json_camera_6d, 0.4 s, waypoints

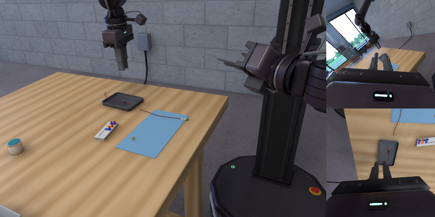R -130 -139 835, 7 88 48, -35 47 -81, 12. L 132 -103 532, -55 -33 77, 71 30 64, 14. Camera 390, -7 -88 -48
{"right": {"position": [-0.130, -0.139, 0.835], "rotation": [0.936, 0.108, -0.336, -0.346, 0.469, -0.812], "gripper": 0.012}, "left": {"position": [0.132, -0.103, 0.532], "rotation": [0.445, -0.893, -0.071, 0.710, 0.303, 0.635], "gripper": 0.014}}

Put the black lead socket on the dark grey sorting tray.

{"done": true}
